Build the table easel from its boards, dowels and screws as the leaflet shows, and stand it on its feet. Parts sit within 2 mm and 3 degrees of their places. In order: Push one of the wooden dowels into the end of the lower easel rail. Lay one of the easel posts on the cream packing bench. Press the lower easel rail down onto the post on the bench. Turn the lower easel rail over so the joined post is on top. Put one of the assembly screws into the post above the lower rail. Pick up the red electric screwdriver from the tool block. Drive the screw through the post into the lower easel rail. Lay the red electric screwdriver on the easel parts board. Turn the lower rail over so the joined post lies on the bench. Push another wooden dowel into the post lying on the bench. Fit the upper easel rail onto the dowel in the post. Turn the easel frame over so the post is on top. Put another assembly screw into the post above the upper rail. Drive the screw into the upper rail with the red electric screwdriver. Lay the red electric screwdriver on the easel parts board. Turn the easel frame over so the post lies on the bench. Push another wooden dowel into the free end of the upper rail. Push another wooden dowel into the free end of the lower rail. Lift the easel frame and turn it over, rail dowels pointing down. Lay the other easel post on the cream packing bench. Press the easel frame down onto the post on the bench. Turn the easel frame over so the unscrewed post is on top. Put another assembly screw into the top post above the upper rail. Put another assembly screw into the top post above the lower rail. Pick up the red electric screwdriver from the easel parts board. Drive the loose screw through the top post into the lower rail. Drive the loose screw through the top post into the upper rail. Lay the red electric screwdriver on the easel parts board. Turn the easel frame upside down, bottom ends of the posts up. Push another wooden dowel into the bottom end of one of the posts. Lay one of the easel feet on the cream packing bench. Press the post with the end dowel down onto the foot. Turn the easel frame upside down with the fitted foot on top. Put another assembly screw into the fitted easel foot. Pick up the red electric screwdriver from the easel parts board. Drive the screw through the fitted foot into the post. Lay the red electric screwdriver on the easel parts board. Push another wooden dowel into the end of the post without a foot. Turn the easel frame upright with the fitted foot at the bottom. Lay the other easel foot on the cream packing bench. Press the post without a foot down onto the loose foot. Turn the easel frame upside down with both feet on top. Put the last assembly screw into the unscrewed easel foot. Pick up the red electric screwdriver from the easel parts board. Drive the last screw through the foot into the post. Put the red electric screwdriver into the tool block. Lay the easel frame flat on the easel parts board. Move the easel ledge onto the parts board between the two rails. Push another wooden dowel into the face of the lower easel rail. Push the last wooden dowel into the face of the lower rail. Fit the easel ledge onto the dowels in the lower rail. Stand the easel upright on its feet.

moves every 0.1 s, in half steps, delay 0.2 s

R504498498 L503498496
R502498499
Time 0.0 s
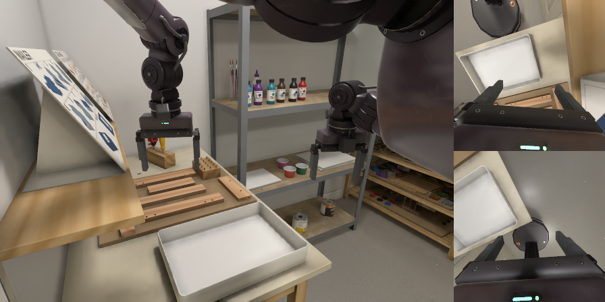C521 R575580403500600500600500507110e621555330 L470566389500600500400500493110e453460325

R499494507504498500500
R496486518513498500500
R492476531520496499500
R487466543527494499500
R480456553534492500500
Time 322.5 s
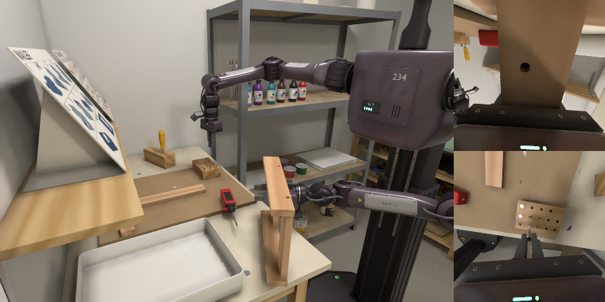C521 R488604528500600500434500575008e557518549 L526612439400500508492500400059e652597387

R535472403499486498500e487478484
R537472402499484498500e482478478
R537470402499484498500e479476473
R537472402500486500500e479466468
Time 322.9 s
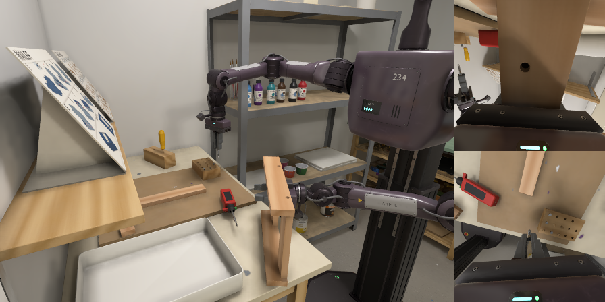C521 R496597507500600500425500567008e555514546 L526612439400500508492500400059e652597387

R535470403498484501500e477462460
R535470403499484498500e474464455
R535472403499486498500e473466449
R537472402500484500500e475462443
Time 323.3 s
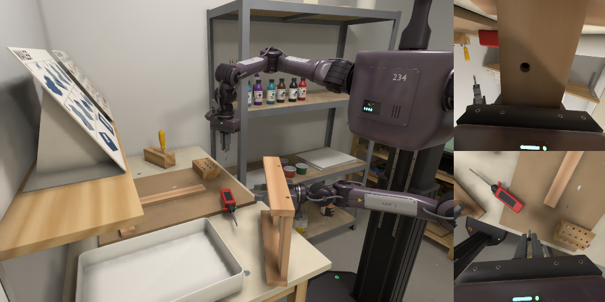C521 R504591485500600500418500557008e550506538 L526612439400500508492500400059e652597387

R537470404500484500500e479458439
R537470402498486501500e481460433
R537472402499486498500e484458427
R535470403499484498500e487460423
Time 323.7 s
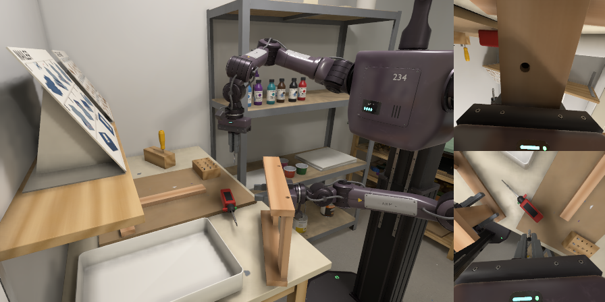C521 R512585464500600500412500547008e546497525 L526612439400500508492500400059e652597387

R535470403498484501500e490470424
R535472403498484501500e493476422
R535472403500484500500e502466413
R535470403500486500500e508466412
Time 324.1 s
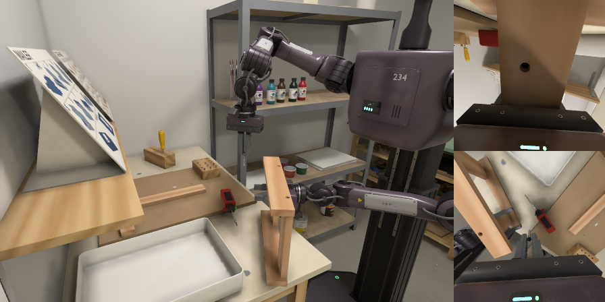C521 R520579442500600500407500537008e544490508 L526612439400500508492500400059e652597387

R536470404500486500500e509478414
R536472404499484498500e512486415
R535472403497484499500e517488412
R535472403498484501500e526488412
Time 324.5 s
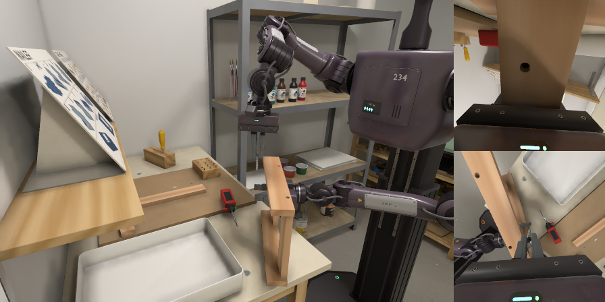C521 R528572421500600500403500525008e546484488 L526612439400500508492500400059e652597387

R536472404498484501500e538482410
R533476413500486500500e543486414
R529482422500488500500e538498421
R521496441498492501500e526506441
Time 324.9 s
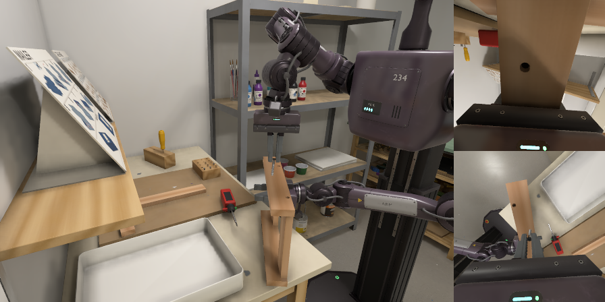C521 R536566399500600500401500514008e554480469 L526612439400500508492500400059e652597387

R514508463498494501500
R507512483
R503510496
hold
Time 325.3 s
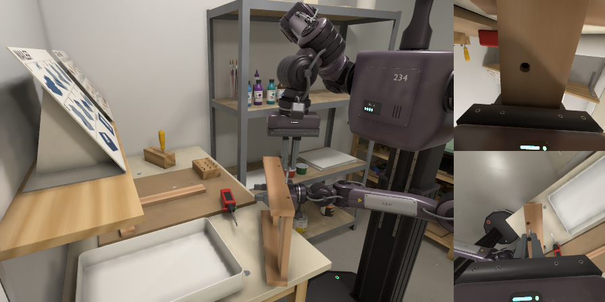C521 R540566387500600500400500507008e559482460 L526612439400500508492500400059e652597387

hold
R501500502
hold
hold
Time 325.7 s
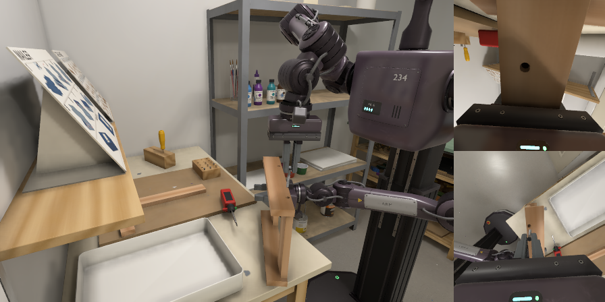C521 R540567387500600500400500508008e558482460 L526612439400500508492500400059e652597387

hold
R500500504
R498500505
R498500505
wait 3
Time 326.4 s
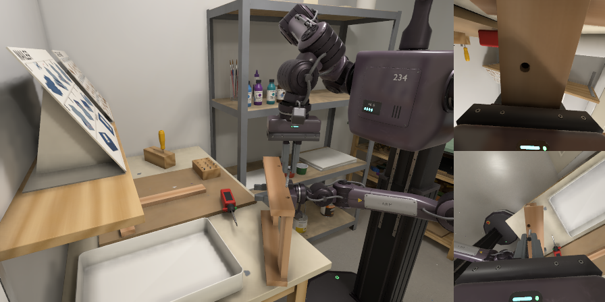C521 R540568387500600500400500508008e558482461 L526612439400500508492500400059e652597387

R503504501
R503508501501500497500
R504516498502500495500
R503524496502500495500
R503526496500500496500
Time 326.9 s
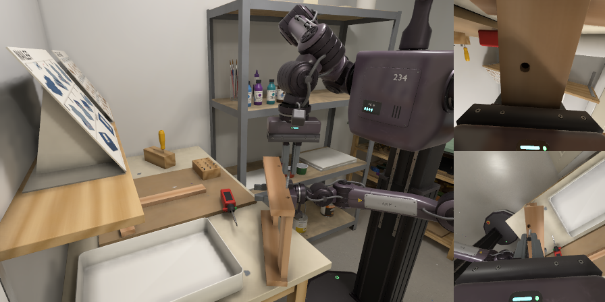C521 R540569387502600500400502508008e558484459 L526612439400500508492500400059e652597387

R504524498500500496500
R503520501
R502516504
R502516504
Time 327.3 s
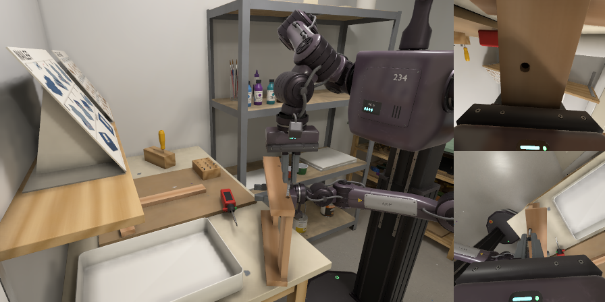C521 R540575386505600501400505508008e556487458 L526612439400500508492500400059e652597387

R501516502
R501512502
R501508502
hold
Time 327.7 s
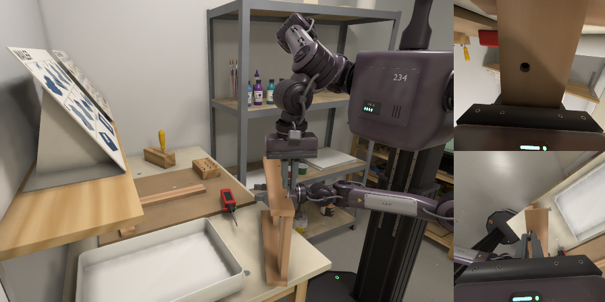C521 R540578386505600501400505508008e555489457 L526612439400500508492500400059e652597387

hold
hold
R503500501500500500514
hold
hold
